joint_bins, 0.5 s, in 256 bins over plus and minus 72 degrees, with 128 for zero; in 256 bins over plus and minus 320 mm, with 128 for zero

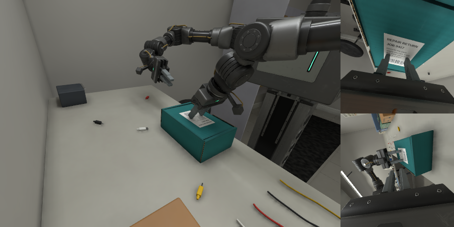R joints 89 69 -105 101 -18 52 -29, 494 -272 971, 1 96 -29, 0 -29 -96, 14. L joints 98 7 -103 96 -47 7 92, 495 -93 900, -1 -50 -87, 100 -1 0, 40. Torso joints 661. Base. Camera 873 250 1159, -53 -71 -47, -82 57 6

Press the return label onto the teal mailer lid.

127 128 130 128 127 128 127 33 129 120 130 120 126 130 130 92 128 128 128 128
